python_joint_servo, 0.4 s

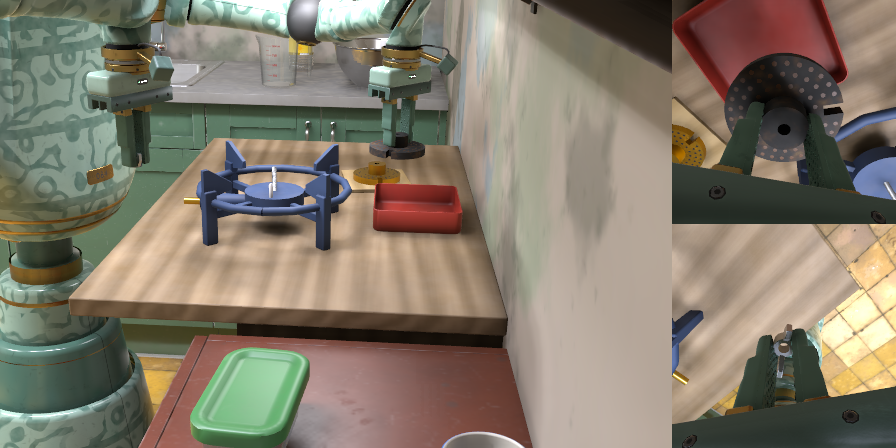R joints 110 39 -102 130 -113 97 -113, 345 -128 179, 0 0 -100, -11 -99 0, 14. L joints 82 40 -68 76 120 -124 61, 563 287 149, -1 0 -100, -28 -96 0, 33. Torso joints 352. Base. Camera 1099 -969 473, -43 84 -34, 88 47 2
right.servo_j([1.927, 0.673, -1.775, 2.270, -1.964, 1.686, -1.975])
right.gripper.move(0.014)
left.servo_j([1.431, 0.693, -1.194, 1.334, 2.095, -2.166, 1.060])
left.gripper.move(0.033)
torso.move(0.352)
base.move(0.000, 0.000, 0.000)

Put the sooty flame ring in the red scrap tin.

right.servo_j([1.927, 0.674, -1.775, 2.272, -1.964, 1.686, -1.975])
right.gripper.move(0.000)
left.servo_j([1.341, 0.618, -1.134, 1.096, 1.893, -2.029, 0.800])
left.gripper.move(0.000)
